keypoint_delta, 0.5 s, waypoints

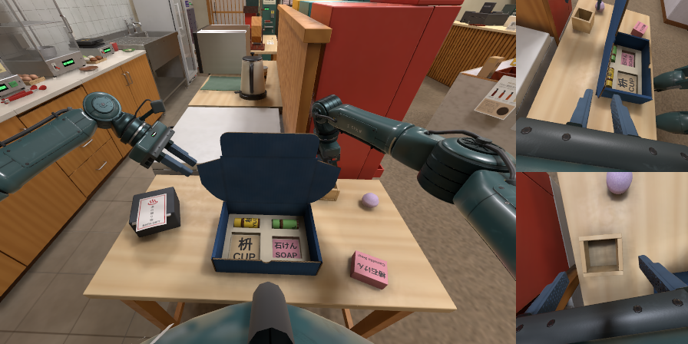R 221 427 498, 20 98 0, 4 -1 -100, 110. L -176 328 393, 71 70 -3, -4 0 -100, 30. Base. Camera 538, 0 66 75, 100 0 0

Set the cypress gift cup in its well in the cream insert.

R496519507515499494480501495 L500500500500500500500500500
